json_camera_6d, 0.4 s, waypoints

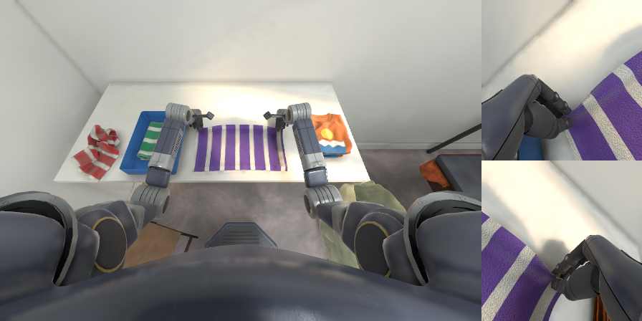R 186 -165 794, 0 48 88, -1 -88 48, 1, tips 15 35 125, 22 51 126, 4 52 126, -13 47 122, -28 49 109. L -202 -164 794, 0 48 88, 0 88 -48, 1, tips 15 -36 125, 22 -53 126, 5 -52 127, -13 -47 122, -28 -49 110. Base. Head 0 62. Camera 666, 0 -47 -88
{"right": {"position": [0.186, -0.165, 0.794], "rotation": [-1.000, 0.006, -0.001, -0.005, -0.880, 0.476], "gripper": 0.001, "thumb": [0.015, 0.035, 0.125], "index": [0.022, 0.051, 0.126], "middle": [0.004, 0.052, 0.126], "ring": [-0.013, 0.047, 0.122], "little": [-0.028, 0.049, 0.109]}, "left": {"position": [-0.202, -0.164, 0.794], "rotation": [1.000, -0.001, 0.003, 0.003, 0.879, -0.476], "gripper": 0.001, "thumb": [0.015, -0.036, 0.125], "index": [0.022, -0.053, 0.126], "middle": [0.005, -0.052, 0.127], "ring": [-0.013, -0.047, 0.122], "little": [-0.028, -0.049, 0.110]}, "base": [0.000, 0.000, 0.000], "head": [-0.001, 1.081]}

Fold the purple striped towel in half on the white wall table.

{"right": {"position": [0.186, -0.162, 0.782], "rotation": [-1.000, 0.006, -0.001, -0.005, -0.880, 0.476], "gripper": 0.000, "thumb": [0.017, 0.056, 0.118], "index": [0.020, 0.041, 0.123], "middle": [0.005, 0.045, 0.123], "ring": [-0.013, 0.047, 0.122], "little": [-0.028, 0.050, 0.109]}, "left": {"position": [-0.202, -0.160, 0.781], "rotation": [1.000, -0.002, 0.003, 0.003, 0.877, -0.481], "gripper": 0.001, "thumb": [0.017, -0.056, 0.119], "index": [0.021, -0.042, 0.122], "middle": [0.005, -0.043, 0.123], "ring": [-0.013, -0.047, 0.122], "little": [-0.028, -0.049, 0.110]}, "base": [0.001, 0.000, 0.000], "head": [-0.001, 1.081]}
